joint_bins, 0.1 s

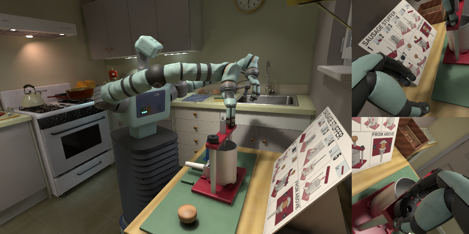R joints 124 7 -100 41 137 -123 153, 585 42 220, 0 0 -100, 54 -84 0, 29, tips 12 17 105, 18 58 105, 3 58 105. L joints 80 92 -54 98 140 -75 28, 508 301 262, -15 -31 -94, -91 42 0, 39, tips 13 -13 104, 18 -65 106, 4 -65 105. Torso joints 227. Base. Camera 976 -551 448, -74 61 -28, 65 76 -6

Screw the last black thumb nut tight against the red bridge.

128 131 129 134 126 131 127 42 127 125 129 128 129 128 128 129 129 128 128 128 128 128 128 128 126 128 128 128 128 128 128 128 128 128 128 128 128 128
